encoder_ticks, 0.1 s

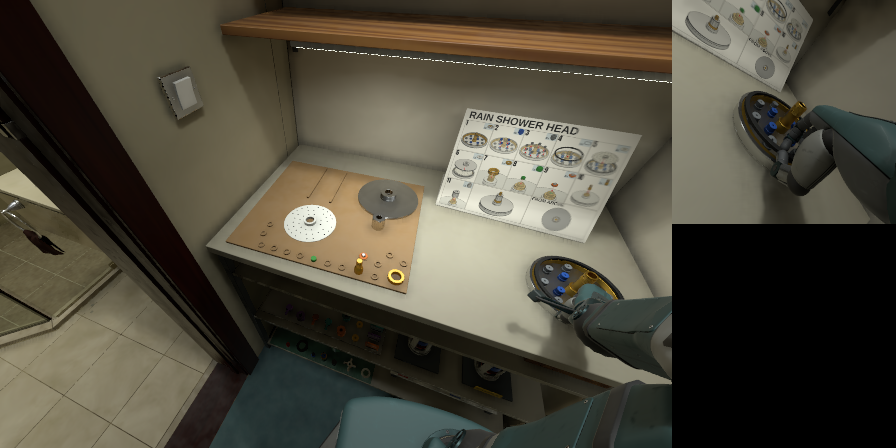R joints 37 -3 145 -13 5, 410 -244 22, 23 -10 -97, 72 -65 24, 0, tips 18 38 105, 19 53 108, 7 45 63. Torso joints 478. Base. Camera 18 193 581, 68 17 -71, 24 -97 0
2473,2010,3703,1899,2109,0,18,38,105,19,53,108,7,45,63,478,0,0,2048

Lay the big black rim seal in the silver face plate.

2472,2013,3704,1894,2109,0,21,49,101,22,38,96,7,45,63,478,0,0,2048
